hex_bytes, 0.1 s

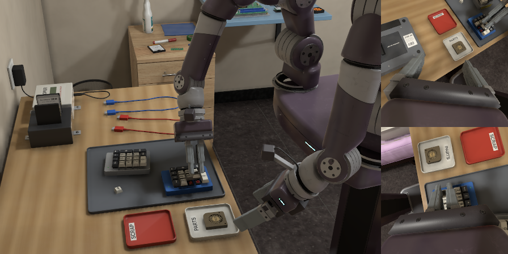R 12 721 1014, 8 82 -57, -99 0 -14, 14. L 124 654 777, -61 73 30, 48 3 88, 94. Base. Camera 791, 0 51 86, 100 0 0

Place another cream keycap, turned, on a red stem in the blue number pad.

7FA7EF80F80E8197C8E3C800800800800800800000800800800
